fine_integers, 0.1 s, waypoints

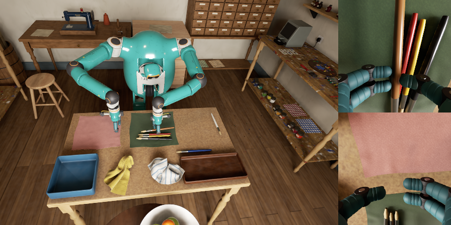R 485 -224 85, 0 0 -100, -100 0 0, 24, tips 0 -21 130, 12 20 131, -12 20 131. L 475 16 32, 0 -1 -100, 100 9 0, 10, tips 0 15 129, 12 -12 130, -12 -12 131. Base. Camera 1316 -81 1000, -71 14 -69, 13 99 7
48469,-22399,8547,-22160,22216,33,2373,0,-2102,12951,1151,1985,13060,-1152,1978,13068,47471,1606,3157,21148,23121,-136,1018,0,1526,12923,1152,-1214,13042,-1151,-1190,13080,0,0,0

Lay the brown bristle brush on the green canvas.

48471,-22329,8492,-22157,22215,39,2389,0,-2056,12968,1151,1946,13052,-1152,1937,13062,47446,753,2859,21592,22667,-192,0,0,1224,12792,1151,-1011,12958,-1151,-930,12981,-60,-33,0
